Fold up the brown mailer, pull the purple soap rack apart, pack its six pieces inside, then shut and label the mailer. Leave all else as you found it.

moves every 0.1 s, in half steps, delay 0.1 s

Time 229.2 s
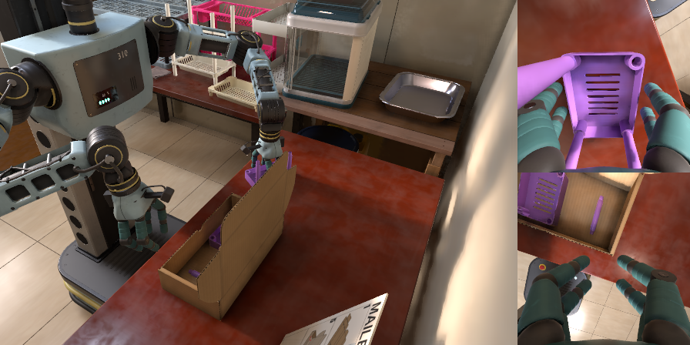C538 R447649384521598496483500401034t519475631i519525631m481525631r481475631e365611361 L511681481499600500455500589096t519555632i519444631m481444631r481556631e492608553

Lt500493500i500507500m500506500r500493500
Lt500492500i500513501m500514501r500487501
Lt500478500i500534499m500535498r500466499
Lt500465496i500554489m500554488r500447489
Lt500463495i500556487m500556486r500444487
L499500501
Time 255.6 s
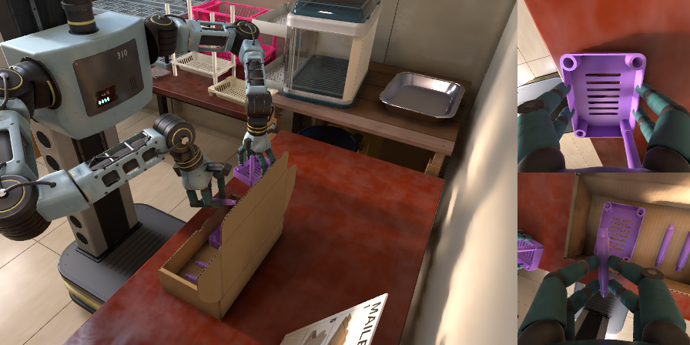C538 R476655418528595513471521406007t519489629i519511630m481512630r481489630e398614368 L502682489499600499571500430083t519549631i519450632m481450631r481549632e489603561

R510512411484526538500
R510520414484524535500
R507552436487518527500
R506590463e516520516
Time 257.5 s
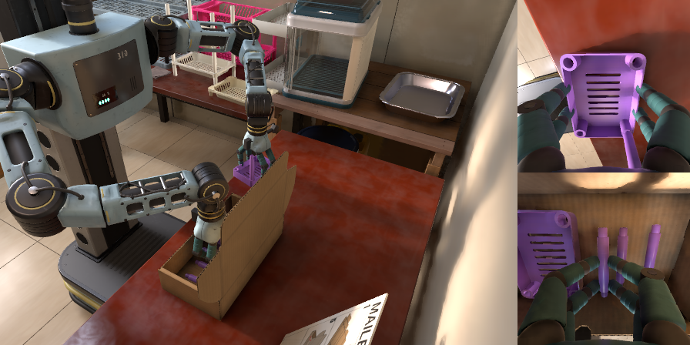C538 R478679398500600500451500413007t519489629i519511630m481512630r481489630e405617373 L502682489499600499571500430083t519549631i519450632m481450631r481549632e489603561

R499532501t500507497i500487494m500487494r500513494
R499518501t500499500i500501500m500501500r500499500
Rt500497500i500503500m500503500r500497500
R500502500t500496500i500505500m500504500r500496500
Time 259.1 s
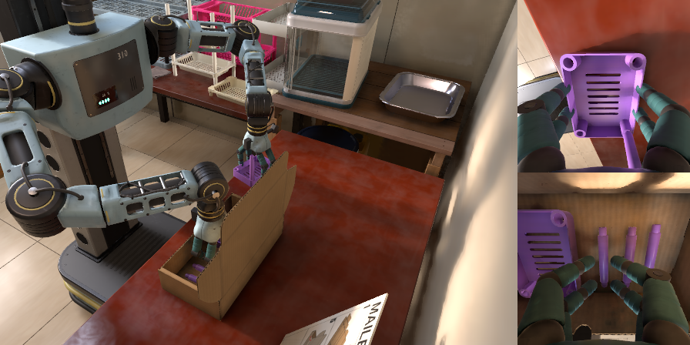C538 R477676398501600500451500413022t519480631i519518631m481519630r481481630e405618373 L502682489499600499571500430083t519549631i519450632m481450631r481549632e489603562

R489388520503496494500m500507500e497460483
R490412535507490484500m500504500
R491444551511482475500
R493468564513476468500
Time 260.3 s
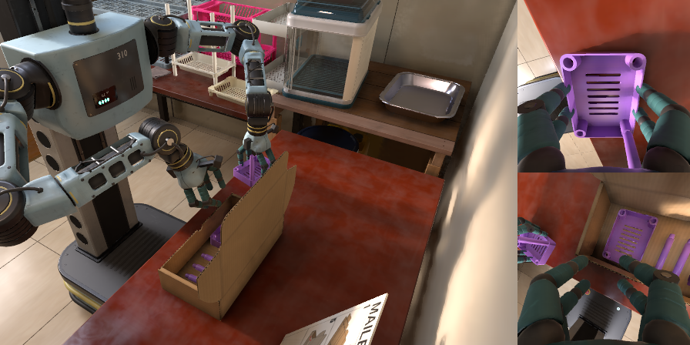C538 R475653425546586521491528404039t519473631i519527631m481527631r481473631e392617366 L502682489499600499571500430083t519549631i519450632m481450631r481549632e489603561

R494494571504476456500e475522503
R497498571503478455500e477526506
R501506569503480455500
R505514568503482452500
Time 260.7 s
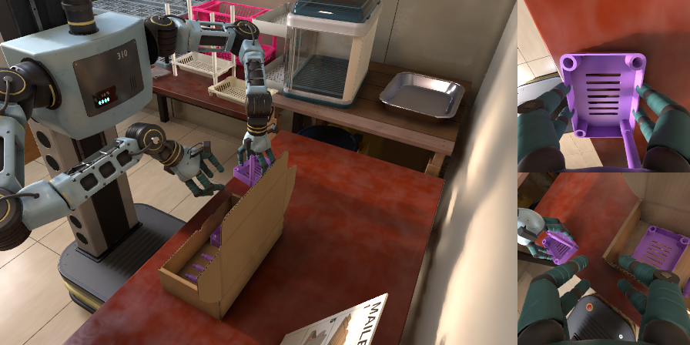C538 R475652439565570530513529405039t519473631i519527631m481527631r481473631e387622367 L502682489499600499571500430083t519549631i519450632m481450631r481549632e489603561

R510522566503484452500
R511524565500486452500
R511526565500488452500
R511526565499488450500
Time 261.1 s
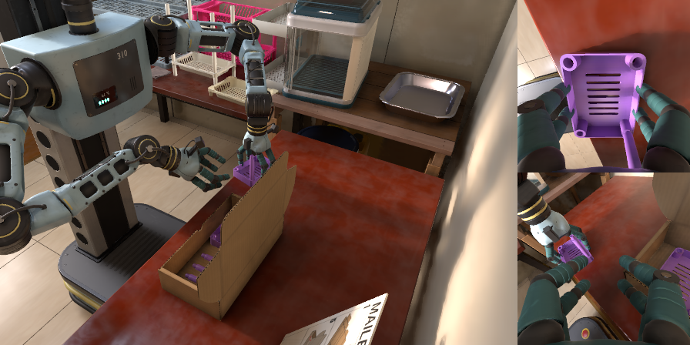C538 R478655450578550537529524407039t519473631i519527631m481527631r481473631e384632373 L502682489499600499571500430083t519549631i519450632m481450631r481549632e489603561

R511526568499490450500
R513528567497492449500i500499500m500499500r500501500
R515536561497494449500t500506499i500491498m500491498r500509498
R517546554499494448500t500501500i500499500m500499500r500501500e427594626
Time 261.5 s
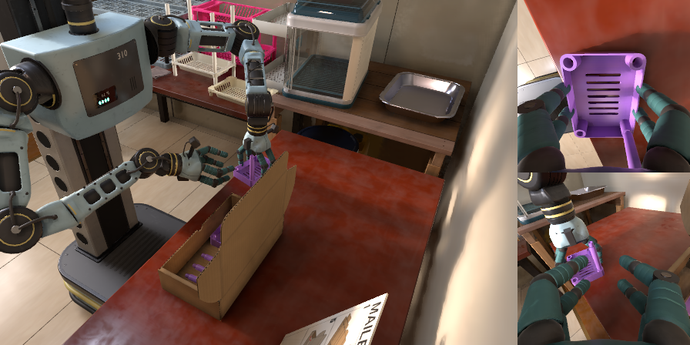C538 R480659460586529541539514409038t519473631i519527631m481526631r481473631e380642380 L502682489499600499571500430083t519549631i519450632m481450631r481549632e489603561

R521566538499496448500t500508498i500488497m500488497r500512497
R520586523497498452500t500499501i500502501m500502501r500498501
R510580510497500469500t500498501
hold
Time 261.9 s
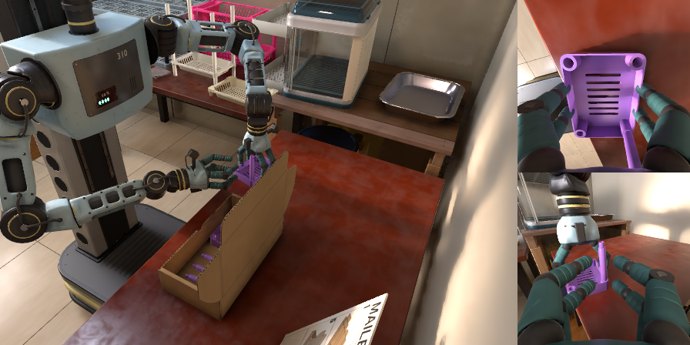C538 R484668466590503544544501410028t519477631i519521630m481521630r481479630e368657404 L502682489499600499571500430083t519549631i519450632m481450631r481549632e489603561

R497524500
hold
Rm500501500r500499500
R500500500500502500500
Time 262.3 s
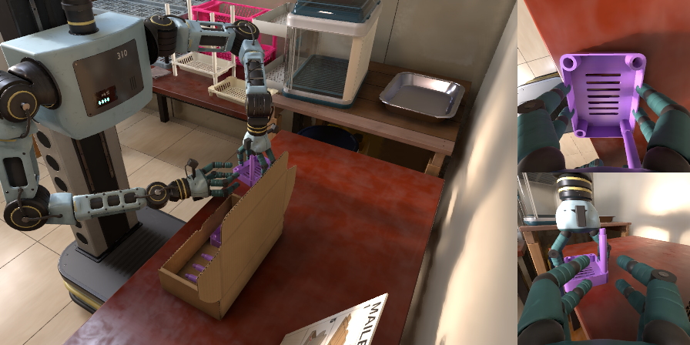C538 R484672467590500544544499410034t519475631i519524631m481524631r481476631e364660416 L502682489499600499571500430083t519549631i519450632m481450631r481549632e489603561

hold
hold
hold
R534506517497500494500
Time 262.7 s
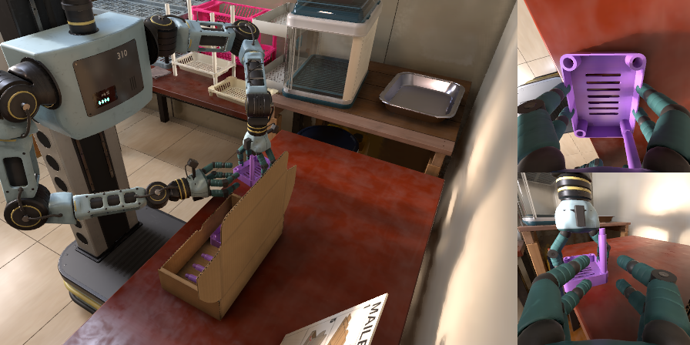C538 R484672466590500543543499410034t519475631i519524631m481525631r481475631e363660417 L502682489499600499571500430083t519549631i519450632m481450631r481549632e489603561

R568510534494500491500
R582510543
R569504536
R541502521499500499500
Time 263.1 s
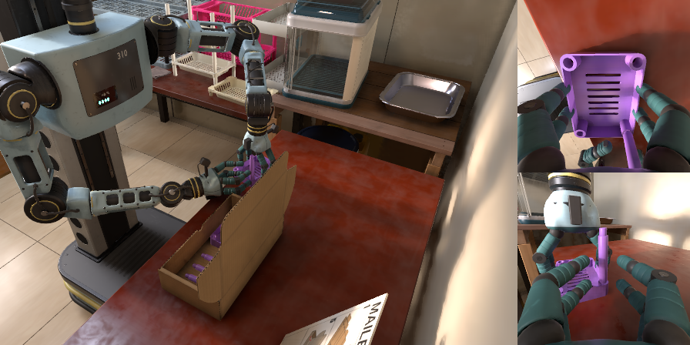C538 R494674471590497543543496410034t519475631i519525631m481525631r481475631e371661424 L502682489499600499571500430083t519549631i519450632m481450631r481549632e489603561

R518500510
hold
Rt500506500i500495500m500495500r500505500
hold
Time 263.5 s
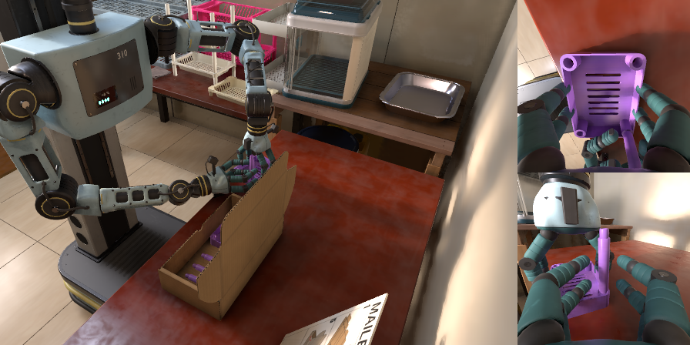C538 R498674473590497543543495410034t519475631i519524631m481525631r481475631e376661427 L502682489499600499571500430083t519549631i519450632m481450631r481549632e489603561

Rt500506500i500495500m500495500r500505500
Rt500506500i500495500m500495500r500505500
Rt500506500i500495500m500495500r500505500
Rt500506500i500495500m500495500r500505500
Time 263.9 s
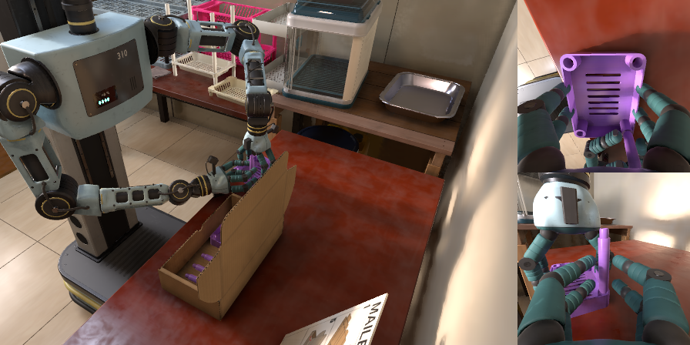C538 R498674473590497543543495410019t519483631i519518631m481518631r481481631e376661427 L502682489499600499571500430083t519549631i519450632m481450631r481549632e489603561

Rt500506500i500495500m500495500r500505500
Rt500506500i500495500m500495500r500505500
Rt500500499i500500499m500495500r500505500
Rt500503499i500497499m500498499r500502499
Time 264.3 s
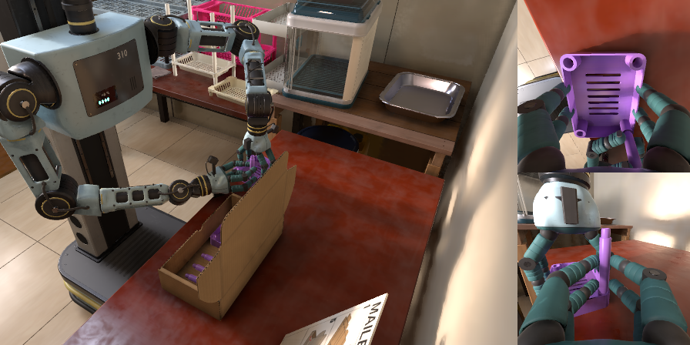C538 R498674473590497543543495410011t519488632i519515632m481514632r481486631e376661427 L502682489499600499571500430083t519549631i519450632m481450631r481549632e489603561

Rt500507497i500491497m500493497r500507497
Rt500511496i500486495m500487495r500512495
Rt500512495i500483493m500485493r500515493
Rr500514494
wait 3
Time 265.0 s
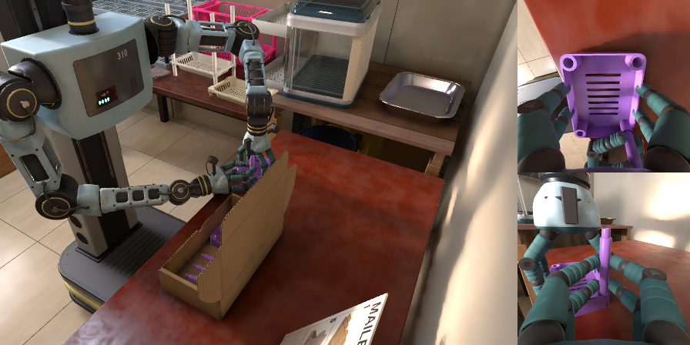C538 R498674473590497543543495410009t519489631i519514631m481513631r481488631e376661427 L502682489499600499571500430083t519549631i519450632m481450631r481549632e489603561

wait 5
R499500499
hold
hold
Rt500518491i500473486m500475486r500525487
R499498499501500501500t500527483i500460472m500462473r500537473
R500492497503500506500t500531480i500456466m500458467r500542467
R500488497506498509500t500530480 L499510501500502500500
R501486496504490510500i500457465m500458466 L503510500500512500500
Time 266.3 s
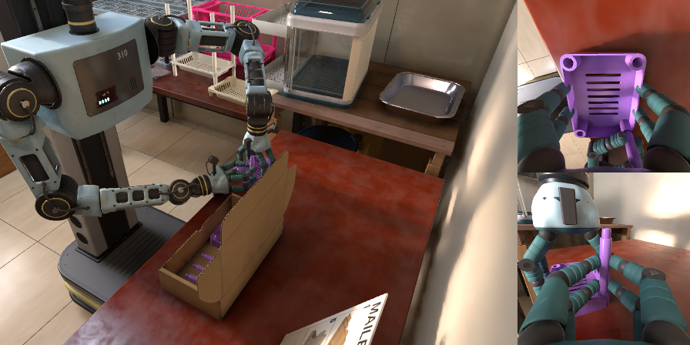C538 R498674473590498543543497410007t519490630i519513631m481512631r481489630e377661426 L502682489499600499571500430083t519549631i519450632m481450631r481549632e489603561

R501488496503480506500 L510510499500522500500
R503490494500472503500 L516512496501532501500
R503492494501470501500 L518512496503536500500
R501492493500468500500e541478439 L520512494501538499500
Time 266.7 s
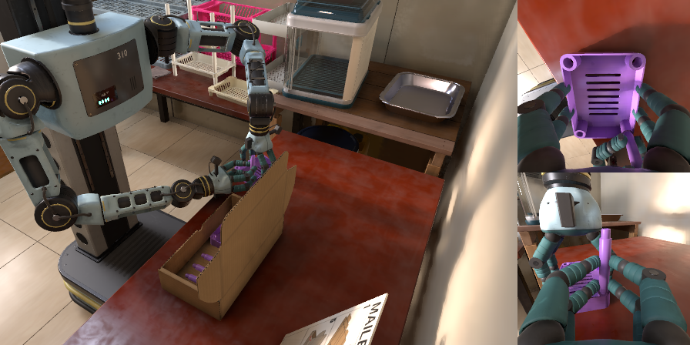C538 R498673473585501552552500415007t519490631i519513631m481511630r481489630e381659416 L504681489499600499562500421083t519549631i519450632m481450631r481549632e490603561

R500492494501470499500e535480456 L518512496501536499500
R499492496501478499500 L513512499500526500500
R500494497501488499500
L501510501500506500500
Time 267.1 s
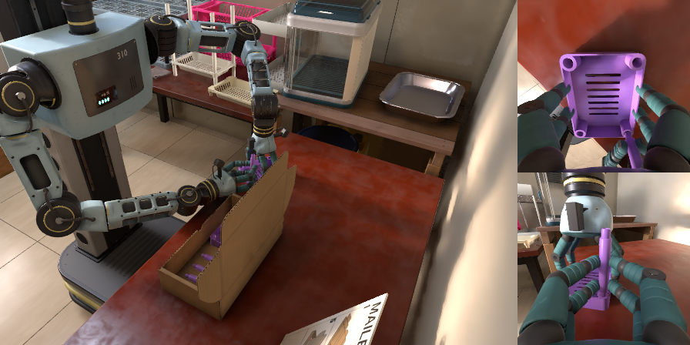C538 R498672473577500564564500423007t519490630i519513630m481511630r481488630e387656408 L507682488499600499547500411083t519549631i519450632m481450631r481549632e490603559

hold
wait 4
R500502503
hold
hold
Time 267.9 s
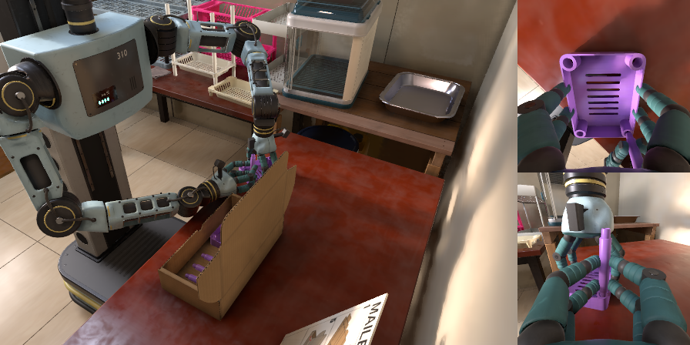C538 R498672472576500565565500424007t519490630i519513630m481511630r481489630e388656407 L507682488499600500545500411083t519549631i519450632m481450631r481549632e490603559

hold
R500496500
R500490500
R500486500e507492482
R493484496
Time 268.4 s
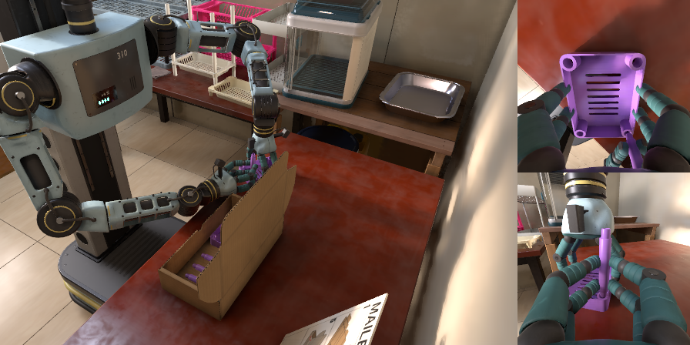C538 R498671473576500565565500424007t519490630i519513630m481511630r481489630e388656407 L507682488499600500545500411083t519549631i519450632m481450631r481549632e490603559

R465486470
R435488446500500503500
R432476446499508513500
R451460464497516525500
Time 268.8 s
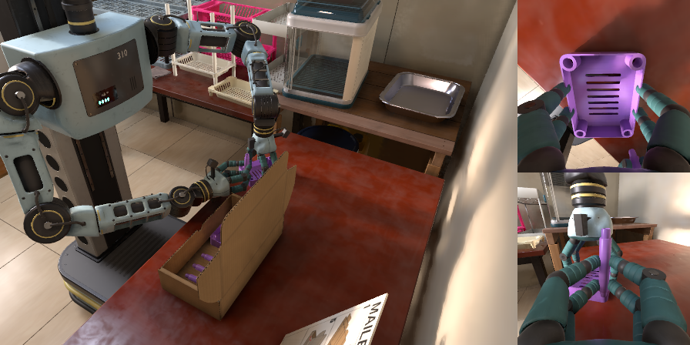C538 R490669466577502564564501423007t519490630i519513630m481511630r481489630e381653396 L507682488499600500545500411083t519549631i519450632m481450631r481549632e490603559

R469448483497524534500e522430400
R476446490496528538500e531434421
R475448491496530538500e523458455
R475450491496530538500e517474477 L499506501
